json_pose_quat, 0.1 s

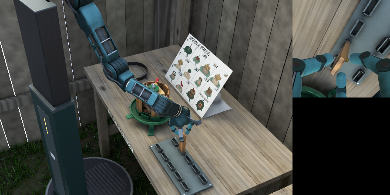R 265 -470 133, 17 -4 -98, -96 23 -17, 34, tips 0 -25 153, 22 13 153, -22 13 152. Base. Camera -620 -1279 1302, 50 60 -63, 77 -64 1
{"arm": {"position": [0.265, -0.470, 0.133], "rotation": [0.053, -0.616, 0.783, -0.070], "gripper": 0.034, "thumb": [0.000, -0.025, 0.153], "index": [0.022, 0.013, 0.153], "middle": [-0.022, 0.013, 0.152]}, "base": [0.000, 0.000, 0.000]}

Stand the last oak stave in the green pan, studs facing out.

{"arm": {"position": [0.265, -0.470, 0.132], "rotation": [0.053, -0.615, 0.783, -0.071], "gripper": 0.033, "thumb": [0.000, -0.023, 0.154], "index": [0.020, 0.012, 0.153], "middle": [-0.020, 0.011, 0.153]}}
